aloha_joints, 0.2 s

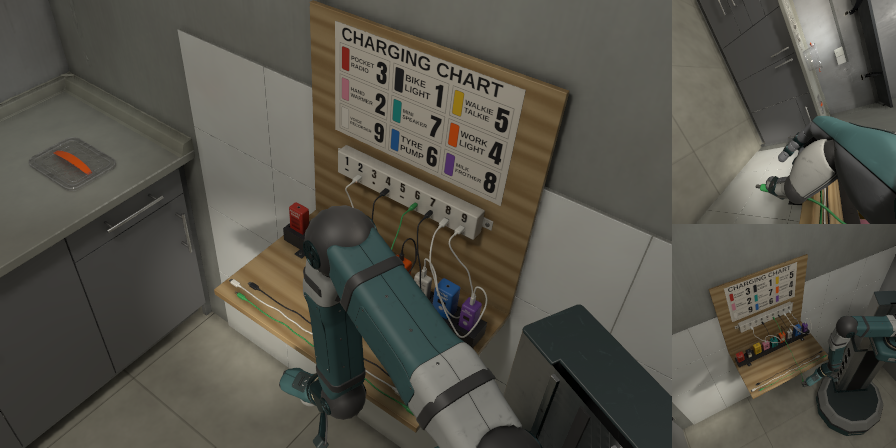R joints 83 67 121 -55 -34, 113 -461 823, -30 -28 -91, 55 -83 8, 14, tips 15 26 124, 15 68 126, 6 43 74. Torso joints 784. Base. Camera 383 263 1989, -31 -67 -67, -91 42 0
[1.442, 1.168, 2.103, -0.951, -0.586, 0.15, 0.015, 0.026, 0.124, 0.015, 0.068, 0.126, 0.006, 0.043, 0.074, 0.784, 0.000, 0.000, 0.000]

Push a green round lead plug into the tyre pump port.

[1.460, 1.240, 2.056, -0.977, -0.626, 0.15, 0.015, 0.026, 0.124, 0.015, 0.068, 0.125, 0.006, 0.043, 0.074, 0.784, 0.000, 0.000, 0.000]
